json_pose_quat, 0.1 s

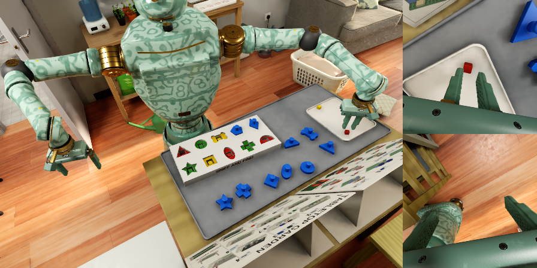R 439 -399 121, 0 0 -100, 1 -100 0, 110. L 424 651 54, 0 0 -100, -39 -92 0, 23. Base. Camera 1004 6 789, -68 5 -73, 17 98 -9
{"right": {"position": [0.439, -0.399, 0.121], "rotation": [0.001, 1.000, 0.006, 0.000], "gripper": 0.110}, "left": {"position": [0.424, 0.651, 0.054], "rotation": [0.002, -0.980, 0.197, 0.001], "gripper": 0.023}, "base": [0.000, 0.000, 0.000]}

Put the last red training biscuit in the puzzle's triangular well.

{"left": {"position": [0.425, 0.653, 0.049]}}
